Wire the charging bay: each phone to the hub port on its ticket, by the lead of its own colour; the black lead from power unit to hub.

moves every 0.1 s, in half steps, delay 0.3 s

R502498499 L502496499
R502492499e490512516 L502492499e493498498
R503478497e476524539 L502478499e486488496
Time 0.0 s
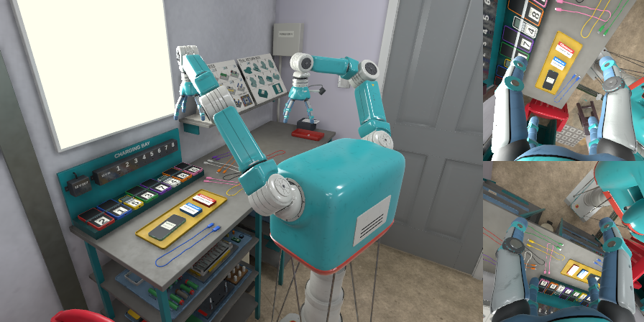C525 R557591543501600500422501437126t500427623i572500623m500572623r428500623e625553562 L451583527500600499578500563126t500573623i573500623m500427623r427500623e482559469

R500462497e467522547 L500462497e485476497
R502452499e462514538 L500450497e491476508
R502448499e461508531 L502448499e500480518
R502454499e463504524 L502452499e500472513
R502466499e470500520 L500464500e489462494
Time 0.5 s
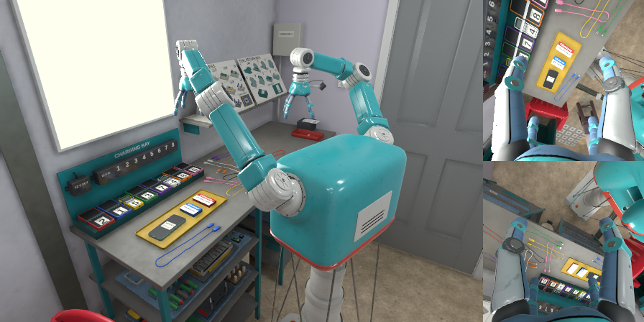C525 R557585543500600500422501437126t500427623i572500623m500572623r428500623e620556568 L451577527500600499578500563126t500573623i573500623m500427623r427500623e480556469

R502480499e482500513 L500480500e487472488
R500492497 Le495490494
hold
L503496497
hold
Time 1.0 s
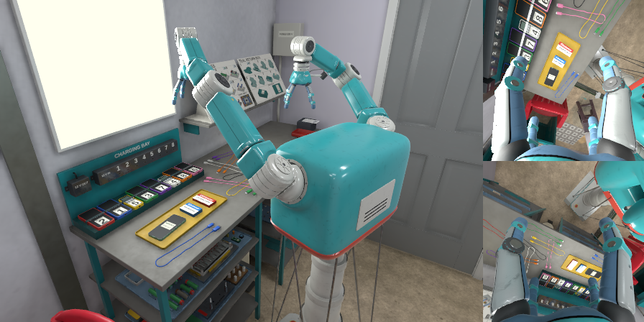C525 R557577543500600500422501437126t500427623i572500623m500572623r428500623e612557575 L451568528500600500578500563126t500573623i573500623m500427623r427500623e478548470

hold
B500500502
R502498499 B500500506
B500500512
B500500519
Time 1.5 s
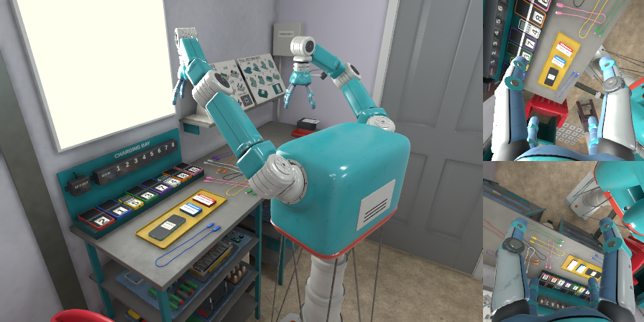C525 R557577543501600500422501437126t500427623i572500623m500572623r428500623e612557575 L451568527500600499578500563126t500573623i573500623m500427623r427500623e478548469

B500501525
L502496496 B500502529
L500498497 B500503534
R499498498 B500504539
L499498498 B500505543
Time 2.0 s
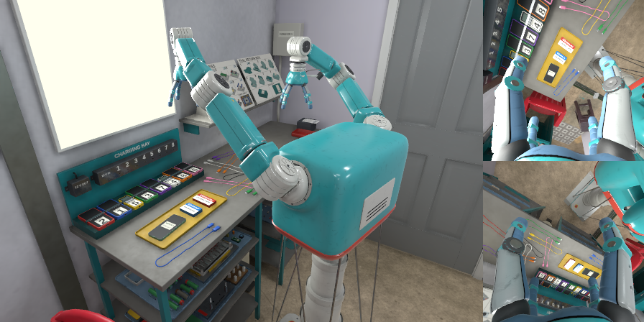C525 R553577542500600500426501433126t500427623i572500623m500572623r428500623e606557577 L448568520500600499574500567126t500573623i573500623m500427623r427500623e478548465

B500507548
B500508551
B500510555
L499498498 B499512559
B499514563
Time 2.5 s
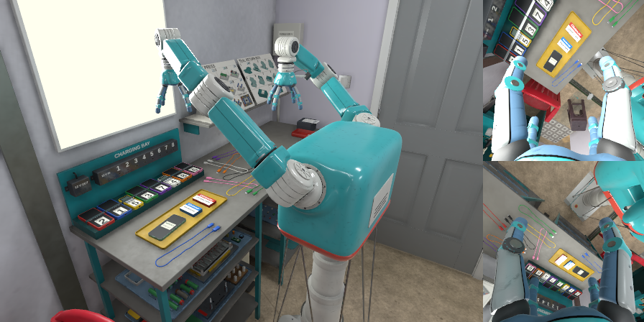C525 R540577538500600501438501421126t500427623i572500623m500572623r428500623e589557581 L441568499500600500562500579126t500573623i573500623m500427623r427500623e479548450

B499517566
R499498498 B500519567
B500522571
B500524573
L502498499 B501527576
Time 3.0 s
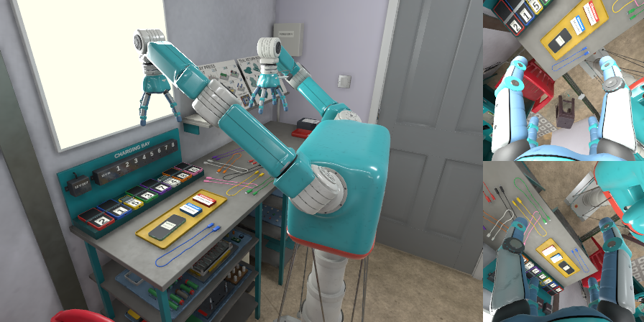C525 R523577529500600501459501409126t500427623i572500623m500572623r428500623e560557583 L436568468500600500541500591126t500573623i573500623m500427623r427500623e485548430

B503529581
B504532579
R497498497 B505534575
B506537571
B506540565
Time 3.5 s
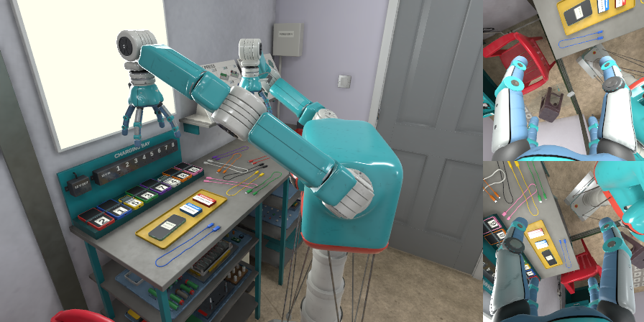C525 R505577512500600501489501401126t500427623i572500623m500572623r428500623e526557575 L441568426500600500511500599126t500573623i573500623m500427623r427500623e499548406

B505543561
B505545561
B504548561
L499498498 B504551560
B504553557
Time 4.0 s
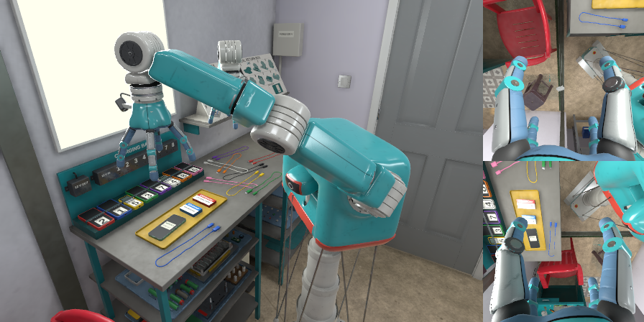C525 R490577488500600501522501402126t500427623i572500623m500572623r428500623e489557554 L457568386501600500478500598126t500573623i573500623m500427623r427500623e519548386

B503556556
B503558554
B503561551
B502564549
B501566546
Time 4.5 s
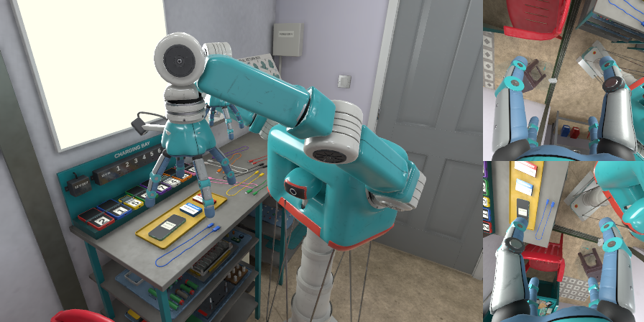C525 R482577463500600501550501413126t500427623i572500623m500572623r428500623e461557525 L482568356500600500450500586126t500573623i573500623m500427623r427500623e541548374

B501569541
B501571537
R500498500 B500573535
R502498499 B500575530
B500577526
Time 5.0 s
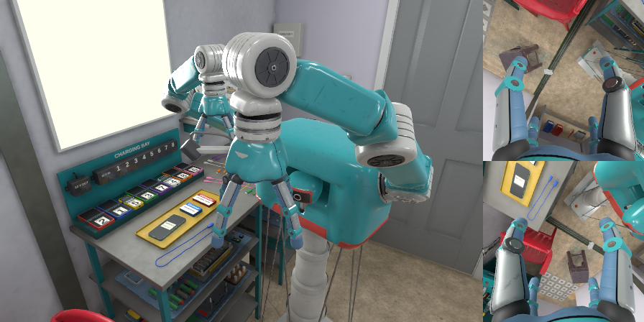C525 R482577440500600500570501429126t500427623i572500623m500572623r428500623e445557494 L508568337500600500430500571126t500573623i573500623m500427623r427500623e561548369

B499579521
B498581515
B498583510
B497584506
B497585500
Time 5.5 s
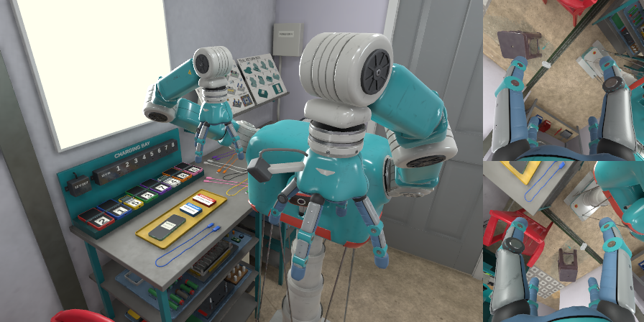C525 R484577423499600500582501443126t500427623i572500623m500572623r428500623e439557469 L529568326500600500418500557126t500573623i573500623m500427623r427500623e576548368

B496585507
B494583532
B497583533
B495583530
B489584502
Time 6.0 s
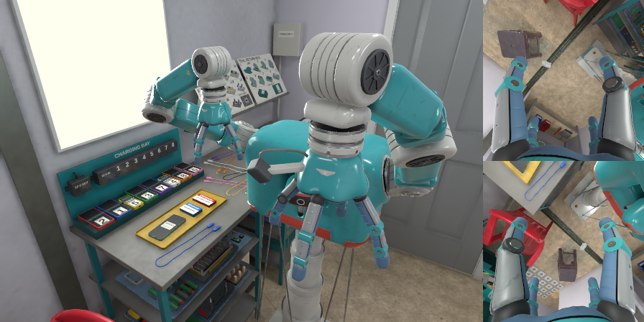C525 R483577424500600500582500443126t500427623i572500623m500572623r428500623e438557467 L528568327501600500418501557126t500573623i573500623m500427623r427500623e577548368

B474585498
B460580522
B452579526
B446578526
B441576526
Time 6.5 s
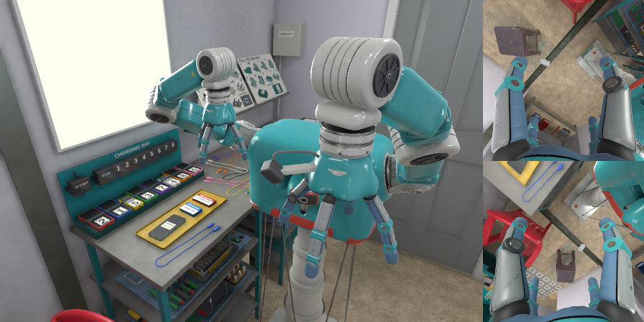C525 R487577429500600501582500443126t500427623i572500623m500572623r428500623e442557471 L532569332502600501417501556126t500573623i573500623m500427623r427500623e582548374

B438575526
B438574527
B440573527
B443572527
B451571527
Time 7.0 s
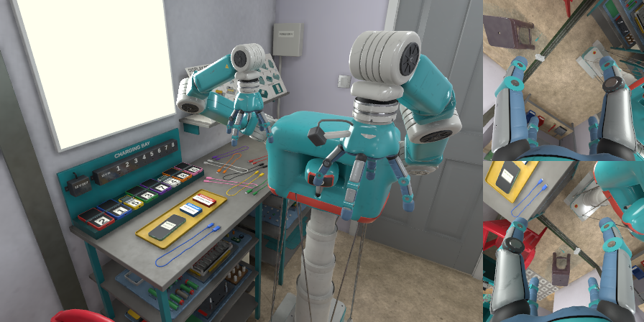C525 R506577455500600501583501443126t500427623i572500623m500572623r428500623e459557496 L552568359501600500417500556126t500573623i573500623m500427623r427500623e599548399

B459570527
B471570527
B483569527
hold
hold
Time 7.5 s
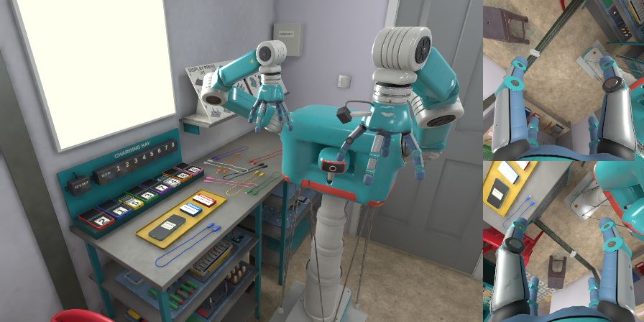C525 R522576478499600500583501444126t500427623i572500623m500572623r428500623e475557519 L568568381500600500417500556126t500573623i573500623m500427623r427500623e615548422

hold
L500500497
R494496511
hold
hold
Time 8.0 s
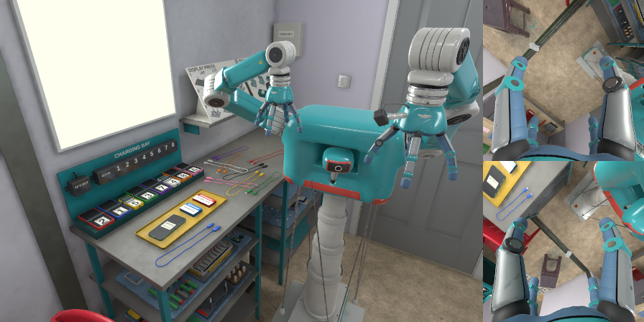C525 R527577472499600501586501449126t500427623i572500623m500572623r428500623e477557512 L579569378500600501413499550126t500573623i573500623m500427623r427500623e625548427

hold
L502502493
L491498505
R497498508i501500499r499500499 L495494507 B498501495
Ri507500497r493500497
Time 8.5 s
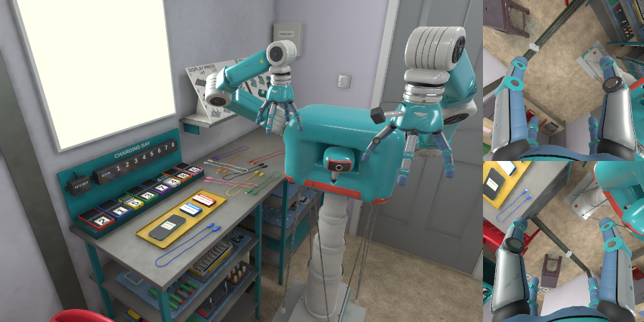C525 R528577472499600501587501451126t500427623i572500623m500572623r428500623e478557514 L582568380500600500413500549126t500573623i573500623m500427623r427500623e624548427

R516498497501496502500i512500494r488500494 L529488496500494503500
R502496493500500500500i519500489r481500489 L498504494500500500500
R482502500 L475502495500502500500
Ri511500492r489500492
R513494510i507500494r493500494 L515490508
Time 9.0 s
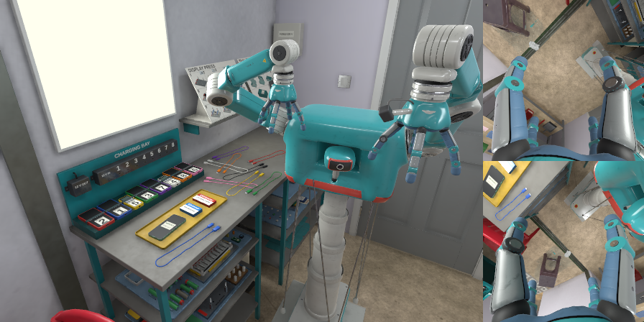C525 R530576473499600500588501452126t500427623i581500619m500572623r419500620e478557512 L584568381500600500412500548126t500573623i573500623m500427623r427500623e627548427

R514496501 L518494503
hold
R493500495 L496500498
R500498497497502500500 L501496502
R506500495494504500500
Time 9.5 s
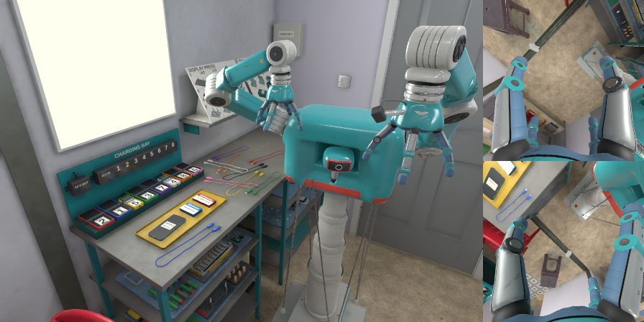C525 R528577474499600500587501450126t500427623i596500609m500572623r404500609e478557513 L581568381500600500413500550126t500573623i573500623m500427623r427500623e625548427

R501506486492506497500
R492512475486510493500
R490516467481514493500
R491516462478516493500
R491516455474516491500
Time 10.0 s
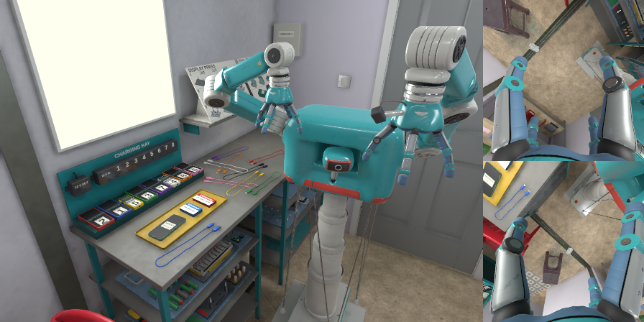C525 R527578470501600495585496447126t500427623i596500608m500572623r404500608e477558513 L581568381500600500413500550126t500573623i573500623m500427623r427500623e625548427

R485516449470518489500
R480516443467520489500
R476514439463522487500
R474510436457520487500
R468504435454520487500e473546518
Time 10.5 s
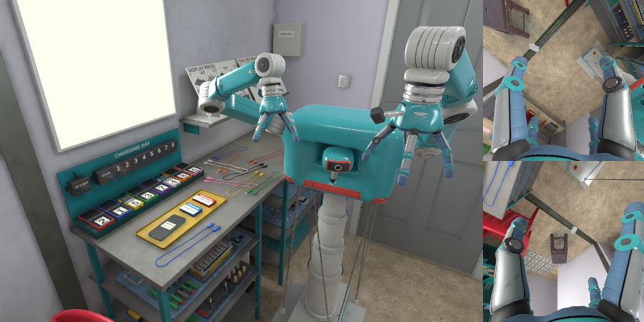C525 R524583457507595471574475438126t500427623i596500608m500572623r404500608e472563516 L580568381500600500413500550126t500573623i573500623m500427623r427500623e625548427

R465498438453518488500
R463492442448514489500
R464486449444512490500
R466480461444508493500
R471474472442502494500e477542544 L498496504
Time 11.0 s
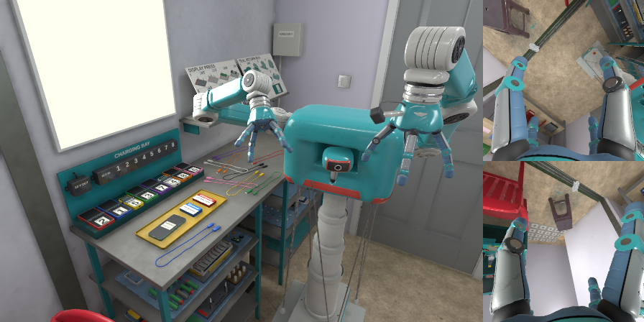C525 R515585438509574433558441444126t500427623i596500608m500572623r404500608e466574520 L580568380500600500413500550126t500573623i573500623m500427623r427500623e625548427

R479470484442496497500e481538545
R487466498443490499500e484538546
R498460507445486497500e485536544
R509456513446482496500e489532539 L504496502
R517456520452476496500e492524533
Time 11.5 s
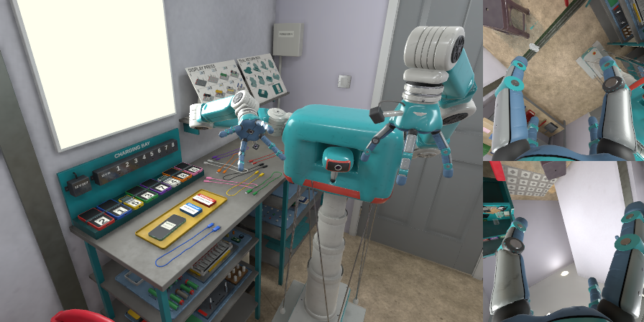C525 R507578428511528405552417481126t500427623i596500608m500572623r404500608e459586531 L580568381500600500413500550126t500573623i573500623m500427623r427500623e625548427

R521460527459470495500e495520528
R525468532465464496500e495520525
R530486535474460501500e497518521 L501498502
R535508538487458506500
R534532539498458513500e496514517
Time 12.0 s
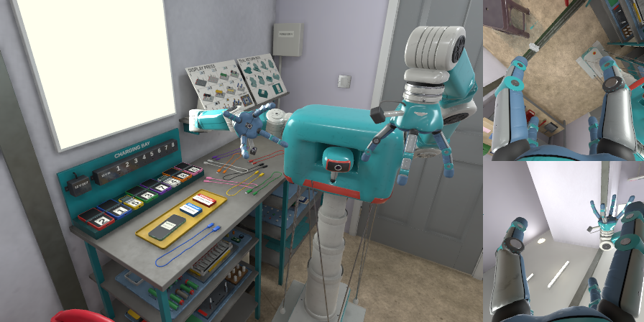C525 R511567433533484407546417531126t500427623i596500608m500572623r404500608e457593541 L581568381500600500413500550126t500573623i573500623m500427623r427500623e625548427

R531554542508460519500e496512520
R524578543519462526500e497510518
R514596541530466529500e497510518
R501608541539474533500e500510518 Le497498500
R486618541544482536500e503508519
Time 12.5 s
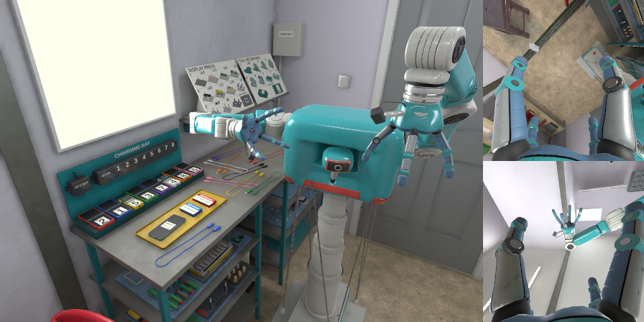C525 R521576444568487427538422550126t500427623i596500608m500572623r404500608e456597546 L581568381500600500413500550126t500573623i573500623m500427623r427500623e625548427

R470622542548488538500e501508520
R454626542554496538500e502506514
R440620544555504540500e502502514
R430612547555510540500e500504518
R424602550552516539500e502506511
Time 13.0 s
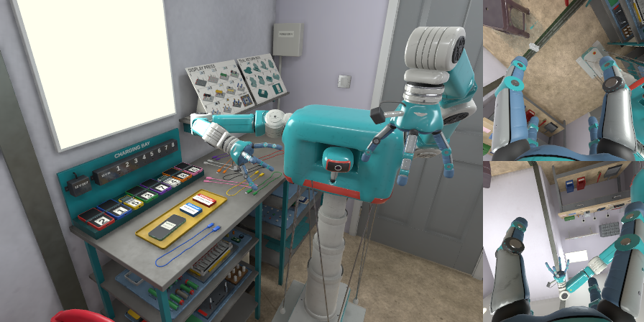C525 R517609455576536446556421526126t500427623i596500608m500572623r404500608e456600552 L581568381500600500413500550126t500573623i573500623m500427623r427500623e625548427

R418588549550520539500e500506513
R414574550547524539500e500504513
R417560550541526536500e502502509
R420550551537528534500e501500510
R427538547533528532500e502502509 Le499500498
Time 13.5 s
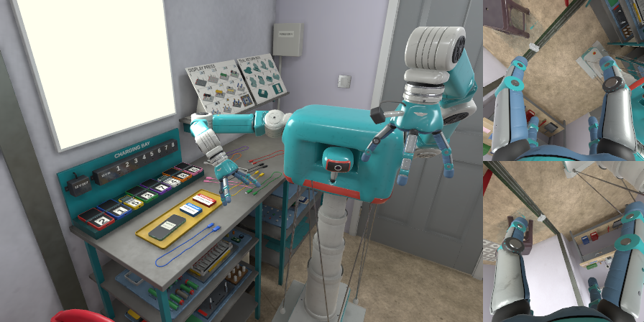C525 R495639468548582468581445481126t500427623i596500608m500572623r404500608e456601556 L581568381500600500413500550126t500573623i573500623m500427623r427500623e625548427

R436530545529526528500e501504507
R442522540525522526500e501502507
R450514537520520523500e501502504
R461508531516518518500e501504504
R470506523513514515500
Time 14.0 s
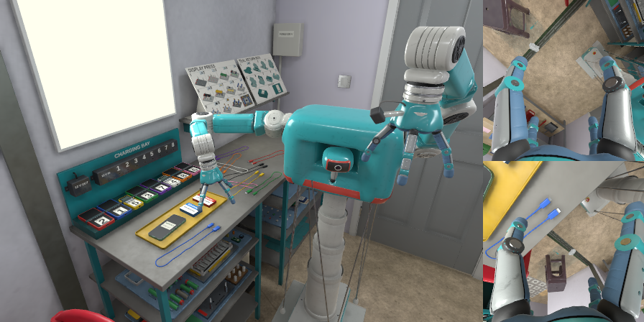C525 R473651482516598489583481447126t500427623i596500608m500572623r404500608e456602559 L581568381500600500413500550126t500573623i573500623m500427623r427500623e625548427

R479502515508508512500
R489498509502504506500
R497498505501502502500
hold
hold
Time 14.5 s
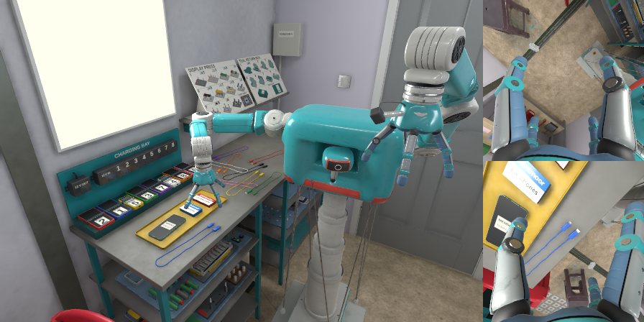C525 R464654488500600500577500436126t500427623i596500608m500572623r404500608e456602560 L581568380500600500413500550126t500573623i573500623m500427623r427500623e626547427

R503496500
R504500502t500504500m500496500
R503518503t500512500m500488500
R504542505500502500500t500512500
R505566506t500510499m500490499
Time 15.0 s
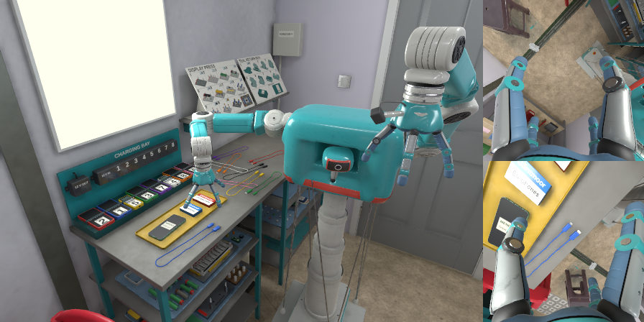C525 R464654488500600500576500435126t500428623i596500608m500572623r404500608e456602560 L581568380500600500413500550126t500573623i573500623m500427623r427500623e626547427

R508580506500502500500t500507500m500490500
R507572508t500505500m500489500
R505554506500502500500t500505500m500488500
R503526503t500506500m500496500
Rt500507500m500496500
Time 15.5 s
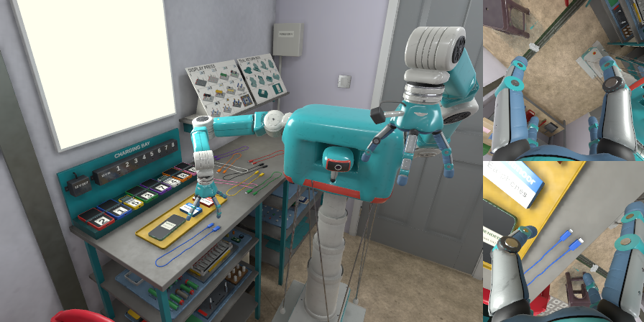C525 R465670490500600500575500434099t500443623i596500608m500556623r404500608e457608561 L581568381500600500413500550126t500573623i573500623m500427623r427500623e626547427

R501498502t500508500m500496500
R501498502t500501500i499500501m500490499r501500501
Rt500517498i496500504m500467492r504500504
Rt500501500i500500501m500501500r500500501
Rt500504499m500500501
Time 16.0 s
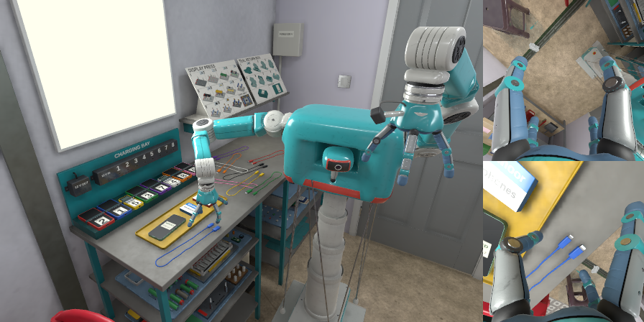C525 R465675490500600500575500434080t500453623i596500608m500546623r404500608e457611561 L581568381500600500413500550126t500573623i573500623m500427623r427500623e626547427

Rt500494500m500516502
Rt500497500i502500498r498500498
Rm500507500r498500498
R501496502
R501494502
